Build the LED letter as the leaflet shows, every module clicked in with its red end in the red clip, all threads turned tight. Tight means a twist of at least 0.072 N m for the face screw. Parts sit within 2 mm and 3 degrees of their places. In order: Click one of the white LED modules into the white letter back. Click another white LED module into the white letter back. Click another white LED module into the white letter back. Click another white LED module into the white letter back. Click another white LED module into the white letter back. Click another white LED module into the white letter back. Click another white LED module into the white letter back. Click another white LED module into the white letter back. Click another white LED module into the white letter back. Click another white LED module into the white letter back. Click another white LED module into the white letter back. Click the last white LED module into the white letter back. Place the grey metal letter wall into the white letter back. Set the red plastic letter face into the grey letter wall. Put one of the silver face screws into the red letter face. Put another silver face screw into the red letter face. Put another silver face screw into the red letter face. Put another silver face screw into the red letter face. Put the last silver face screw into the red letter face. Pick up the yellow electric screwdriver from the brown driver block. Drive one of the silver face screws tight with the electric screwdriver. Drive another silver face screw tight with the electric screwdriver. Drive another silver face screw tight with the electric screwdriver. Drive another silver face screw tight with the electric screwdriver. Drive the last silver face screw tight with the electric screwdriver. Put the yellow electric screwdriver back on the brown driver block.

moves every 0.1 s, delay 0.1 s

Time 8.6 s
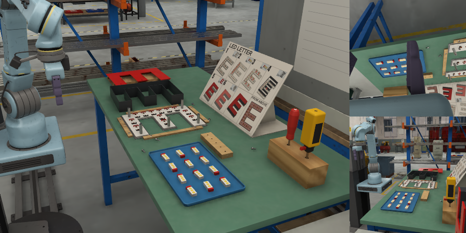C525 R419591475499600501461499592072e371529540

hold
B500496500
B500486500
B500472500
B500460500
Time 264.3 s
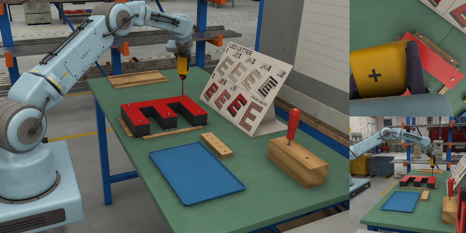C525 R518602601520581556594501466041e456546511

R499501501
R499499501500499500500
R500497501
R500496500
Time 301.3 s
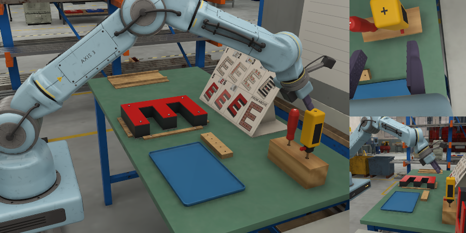C525 R592594460555580522538499408056e484532452

done
